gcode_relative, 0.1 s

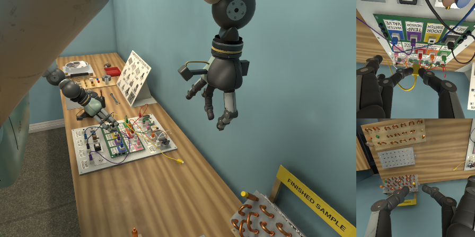R 538 -144 523, 0 0 -100, 0 100 0, 27, tips 0 -23 145, 23 103 129, 0 21 147, -23 103 129. L 362 515 160, 63 -1 -77, -3 100 -4, 8, tips 0 14 143, 23 -77 145, 0 -12 144, -23 -77 145. Base. Camera 268 -537 807, 34 78 -53, 92 -38 5

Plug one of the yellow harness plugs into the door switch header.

T1 G91 G1 X0.0 Y0.0 Z0.0 A0.0 B0.0 C0.0 S26.7
T2 G91 G1 X1.1 Y11.1 Z-15.7 A0.0 B0.0 C0.0 S0.0
T2 M100 (thumb) 0.0 4.3 4.9
T2 M100 (index) 0.0 3.0 1.0
T2 M100 (middle) 0.0 -4.1 8.0
T2 M100 (ring) 0.0 3.3 1.2
